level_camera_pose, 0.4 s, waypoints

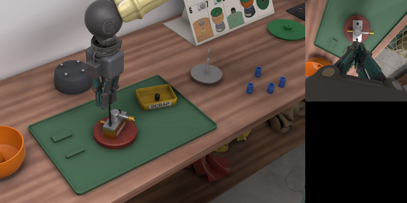R -95 793 978, 0 100 -1, 79 0 -61, 4. Camera 957, 2 63 77, 100 -3 0
R476698495500600499579500439004

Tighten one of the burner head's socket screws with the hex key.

R475699497500600500503500400000
